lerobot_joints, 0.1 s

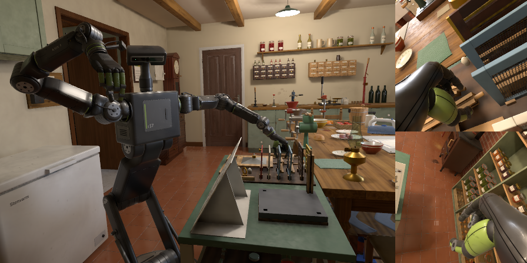R joints 10 116 25 110 111 -79 30, 374 -357 488, 0 0 -100, 100 0 0, 22, tips 15 21 124, 15 72 125, 6 43 74, -10 40 66, -21 39 60. L joints 91 93 -120 77 83 -26 28, 387 668 82, 4 -7 -100, -83 -55 0, 21, tips 15 -22 124, 15 -72 125, 6 -43 74, -10 -40 66, -21 -39 59. Torso joints 441. Base. Camera 1119 -759 514, -70 70 -17, 71 70 -4
{"right_j1.pos": 10.1, "right_j2.pos": 116.1, "right_j3.pos": 25.5, "right_j4.pos": 110.2, "right_j5.pos": 110.7, "right_j6.pos": -78.8, "right_j7.pos": 29.8, "right_grip.pos": 22, "right_thumb_x.pos": 14.6, "right_thumb_y.pos": 21.1, "right_thumb_z.pos": 124.2, "right_index_x.pos": 15.2, "right_index_y.pos": 72.0, "right_index_z.pos": 125.1, "right_middle_x.pos": 6.0, "right_middle_y.pos": 43.5, "right_middle_z.pos": 74.4, "right_ring_x.pos": -10.0, "right_ring_y.pos": 40.1, "right_ring_z.pos": 65.9, "right_little_x.pos": -21.3, "right_little_y.pos": 39.2, "right_little_z.pos": 59.5, "left_j1.pos": 91.2, "left_j2.pos": 93.0, "left_j3.pos": -119.5, "left_j4.pos": 77.0, "left_j5.pos": 83.5, "left_j6.pos": -26.4, "left_j7.pos": 27.5, "left_grip.pos": 22, "left_thumb_x.pos": 14.9, "left_thumb_y.pos": -21.6, "left_thumb_z.pos": 124.4, "left_index_x.pos": 15.1, "left_index_y.pos": -72.0, "left_index_z.pos": 125.5, "left_middle_x.pos": 6.0, "left_middle_y.pos": -43.3, "left_middle_z.pos": 74.2, "left_ring_x.pos": -9.6, "left_ring_y.pos": -40.4, "left_ring_z.pos": 65.6, "left_little_x.pos": -21.4, "left_little_y.pos": -39.2, "left_little_z.pos": 59.2, "t1.pos": 440.7, "forward.pos": 0.0, "left.pos": 0.0, "turn_left.pos": 0.0}

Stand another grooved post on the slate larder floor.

{"right_j1.pos": 10.1, "right_j2.pos": 116.1, "right_j3.pos": 25.5, "right_j4.pos": 110.2, "right_j5.pos": 110.7, "right_j6.pos": -78.8, "right_j7.pos": 29.8, "right_grip.pos": 22, "right_thumb_x.pos": 14.8, "right_thumb_y.pos": 21.0, "right_thumb_z.pos": 124.2, "right_index_x.pos": 15.0, "right_index_y.pos": 72.2, "right_index_z.pos": 125.1, "right_middle_x.pos": 6.0, "right_middle_y.pos": 43.5, "right_middle_z.pos": 74.5, "right_ring_x.pos": -10.1, "right_ring_y.pos": 40.1, "right_ring_z.pos": 65.9, "right_little_x.pos": -21.0, "right_little_y.pos": 39.3, "right_little_z.pos": 59.7, "left_j1.pos": 90.6, "left_j2.pos": 92.5, "left_j3.pos": -120.2, "left_j4.pos": 76.2, "left_j5.pos": 84.9, "left_j6.pos": -24.9, "left_j7.pos": 26.6, "left_grip.pos": 22, "left_thumb_x.pos": 15.6, "left_thumb_y.pos": -20.8, "left_thumb_z.pos": 124.2, "left_index_x.pos": 15.1, "left_index_y.pos": -71.8, "left_index_z.pos": 124.8, "left_middle_x.pos": 5.9, "left_middle_y.pos": -43.4, "left_middle_z.pos": 74.3, "left_ring_x.pos": -9.7, "left_ring_y.pos": -40.5, "left_ring_z.pos": 65.6, "left_little_x.pos": -21.2, "left_little_y.pos": -39.2, "left_little_z.pos": 59.3, "t1.pos": 440.7, "forward.pos": 0.0, "left.pos": 0.1, "turn_left.pos": 0.0}
